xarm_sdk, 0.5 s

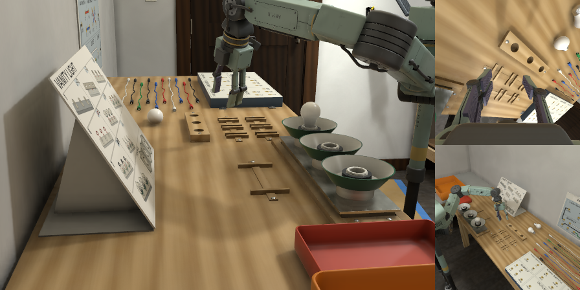R 685 -185 980, 5 -36 -93, 46 -82 34, 60. Base. Camera 1029 1040 1253, -24 -92 -31, -97 25 1
arm.set_servo_cartesian([684.6, -184.9, 979.6, 159.7, 7.4, 26.4])
arm.set_gripper_position(428)
base.move(0.0, 0.0, 0.0)

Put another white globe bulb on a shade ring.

arm.set_servo_cartesian([775.7, -269.7, 953.5, 161.5, 28.9, 65.0])
base.move(-0.1, 0.0, 0.0)
